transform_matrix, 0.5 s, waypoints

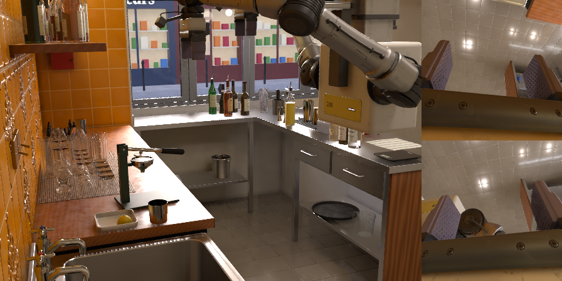R 280 -351 698, 0 0 -100, 0 -100 0, 94. L 579 -41 633, 0 0 -100, 0 -100 0, 94. Camera 972 1274 684, -31 -92 -22, -95 32 -2
right matrix: 1.000 -0.001 0.000 0.280 -0.001 -1.000 0.000 -0.351 0.000 0.000 -1.000 0.698; gripper: 0.094
left matrix: 1.000 0.000 0.000 0.579 0.000 -1.000 0.000 -0.041 0.000 0.000 -1.000 0.633; gripper: 0.094

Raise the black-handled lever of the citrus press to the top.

right matrix: 1.000 0.029 0.000 0.291 0.029 -1.000 0.000 -0.342 0.000 0.000 -1.000 0.698
left matrix: 1.000 0.030 0.000 0.580 0.030 -1.000 0.000 -0.024 0.000 0.000 -1.000 0.633
